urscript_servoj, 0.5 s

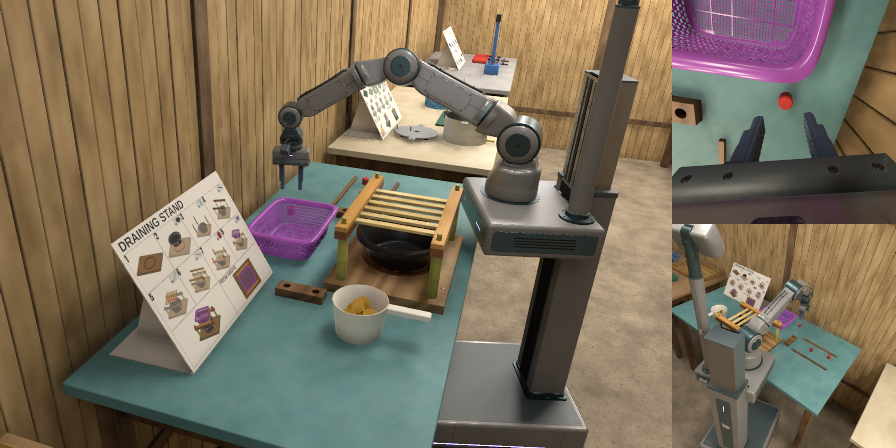R joints 21 60 16 65 -17 58 88, 699 -144 100, -1 -1 -100, 100 -3 -1, 44. Torso joints 532. Base. Camera 552 1534 771, 0 -90 -43, -100 -2 4
servoj([0.3588, 1.0424, 0.2740, 1.1338, -0.2886, 1.0090, 1.5445])
rq_move(153)
set_torso([0.532])
set_base([0.000, 0.000, 0.0000])

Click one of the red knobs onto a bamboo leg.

servoj([0.3596, 1.0647, 0.2696, 1.1233, -0.2897, 0.9913, 1.5388])
set_base([0.000, 0.000, -0.0001])
